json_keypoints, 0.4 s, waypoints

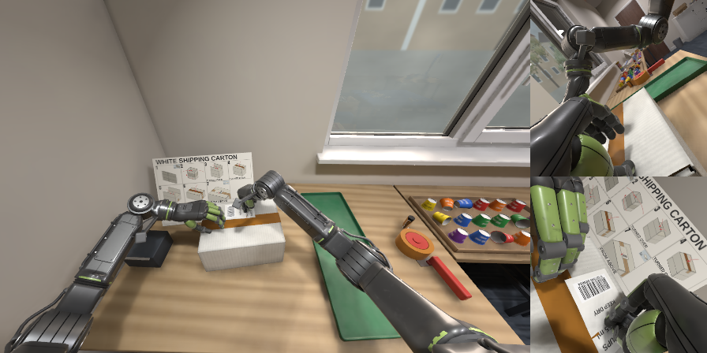R 571 25 149, 4 2 -100, 82 58 5, 0, tips 11 45 120, 24 48 125, 3 54 125, -13 51 122, -28 53 109. L 486 137 159, 2 -50 -86, -4 86 -50, 37, tips 15 -24 123, 21 -76 125, 4 -77 125, -12 -76 121, -27 -79 109. Base. Head -5 38. Camera 107 -5 665, 79 -7 -61, -8 -100 0
{"right": {"points": [566.3, 22.5, 268.7, 563.0, 19.2, 148.4, 579.3, 30.7, 149.3], "thumb": [11.4, 45.1, 120.3], "index": [24.0, 48.4, 125.2], "middle": [2.8, 53.8, 124.9], "ring": [-12.8, 51.2, 121.8], "little": [-27.7, 52.5, 109.3]}, "left": {"points": [483.4, 197.0, 262.9, 484.8, 161.5, 144.8, 487.1, 112.1, 173.5], "thumb": [15.3, -24.1, 123.2], "index": [20.9, -76.0, 125.1], "middle": [3.9, -76.5, 125.4], "ring": [-12.2, -76.4, 121.3], "little": [-27.3, -79.1, 109.2]}, "base": [0.0, 0.0, 0.000], "head": [-0.082, 0.659]}

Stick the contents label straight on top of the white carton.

{"right": {"points": [553.5, 17.3, 263.0, 548.8, 13.5, 142.8, 565.2, 24.9, 143.4], "thumb": [12.7, 63.6, 111.7], "index": [21.6, 38.9, 120.8], "middle": [2.8, 48.7, 123.3], "ring": [-12.8, 51.1, 121.8], "little": [-27.8, 52.5, 109.3]}, "left": {"points": [483.2, 195.6, 254.1, 483.4, 168.8, 130.8, 486.7, 101.4, 170.2], "thumb": [15.5, -2.6, 124.6], "index": [20.8, -76.0, 125.1], "middle": [3.8, -76.6, 125.3], "ring": [-12.2, -76.5, 121.2], "little": [-27.2, -79.3, 109.3]}, "base": [-0.2, -0.6, 0.000], "head": [-0.098, 0.659]}
